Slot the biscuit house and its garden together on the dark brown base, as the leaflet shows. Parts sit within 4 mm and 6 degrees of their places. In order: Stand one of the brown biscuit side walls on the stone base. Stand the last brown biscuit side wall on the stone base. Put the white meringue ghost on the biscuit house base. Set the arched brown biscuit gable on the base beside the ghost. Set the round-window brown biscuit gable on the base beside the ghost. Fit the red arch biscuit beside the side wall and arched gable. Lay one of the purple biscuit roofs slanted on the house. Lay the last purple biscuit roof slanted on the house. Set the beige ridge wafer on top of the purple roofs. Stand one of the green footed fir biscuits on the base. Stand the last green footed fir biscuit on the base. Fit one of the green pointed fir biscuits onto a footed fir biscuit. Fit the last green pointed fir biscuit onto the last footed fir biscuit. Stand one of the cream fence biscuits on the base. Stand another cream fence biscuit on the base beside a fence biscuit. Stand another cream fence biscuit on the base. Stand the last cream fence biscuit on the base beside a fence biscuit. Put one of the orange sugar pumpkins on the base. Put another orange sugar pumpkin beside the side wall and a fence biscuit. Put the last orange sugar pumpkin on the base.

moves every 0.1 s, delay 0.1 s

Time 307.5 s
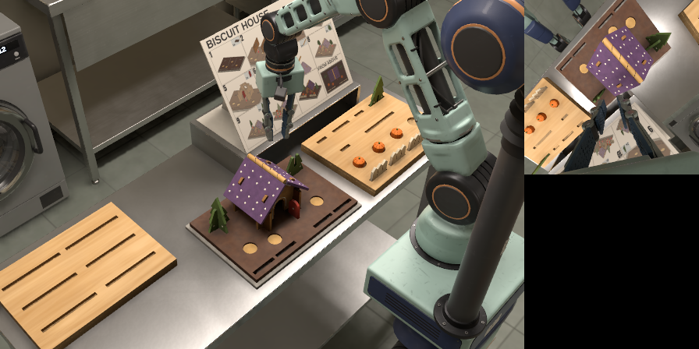C544 R512749547499600499403499477026e553627487

R537501540500516500500
R538501541500516499500
R537501540501516499500
R537501540501516500500
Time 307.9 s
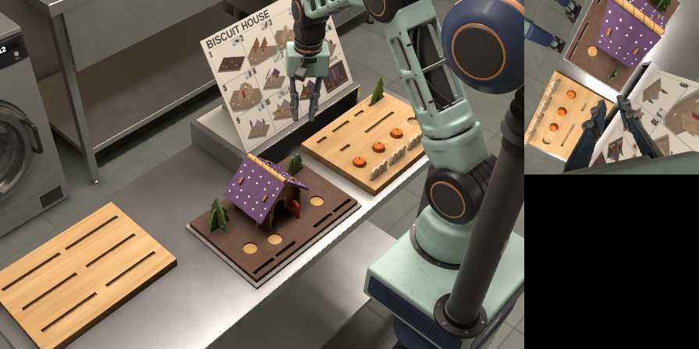C544 R528750565499600499400499501026e555630495

R537501540501516500500
R537501541501516499500
R537501540500516499500
R537501540500516500500
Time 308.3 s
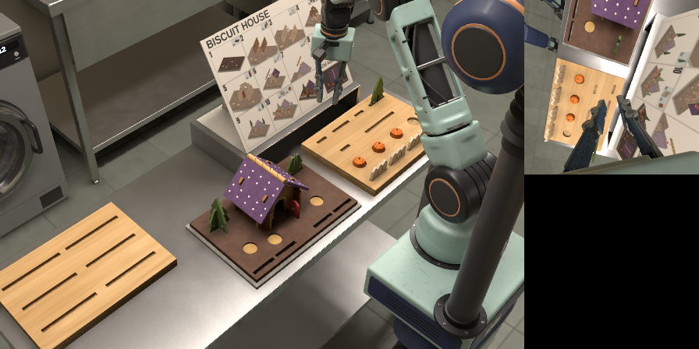C544 R545750582500600500403500525026e558636505

R537501540501515500500
R537500540501515500500
R537500541501516500500
R538501541501516500500
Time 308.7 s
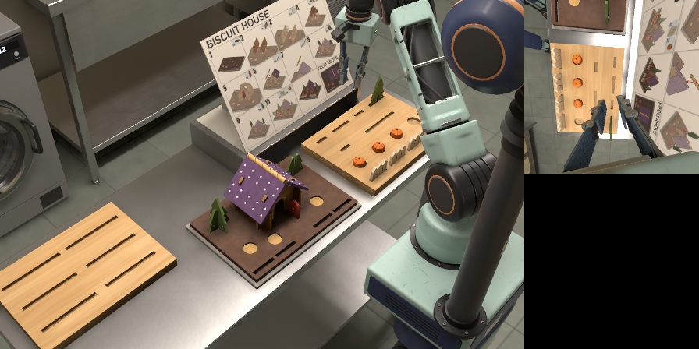C544 R561750600500600500412500547026e563645517

R538502540501516499500
R537504540501515499500
R533511537501512500500
R529517532501509500500
